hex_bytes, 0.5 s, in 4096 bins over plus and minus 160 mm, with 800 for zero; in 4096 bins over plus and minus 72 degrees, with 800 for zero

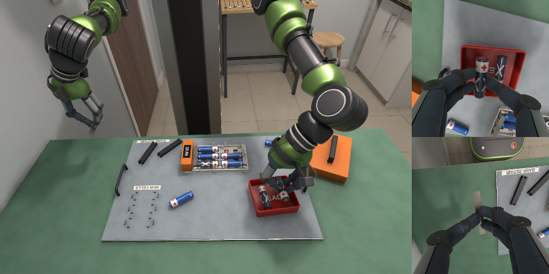R -348 423 518, 9 100 0, 100 -9 -2, 0, tips 0 -8 145, 12 6 146, -12 7 146. L 153 507 342, 0 100 0, -99 0 -10, 12, tips 0 15 145, 12 -14 147, -12 -14 147. Base. Camera 574, -4 70 72, 100 6 0

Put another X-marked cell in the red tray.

800800800800800800FFF8008008008008008008008008007FC80392E7FB8007F9FFF800800800800800800800800800800800800
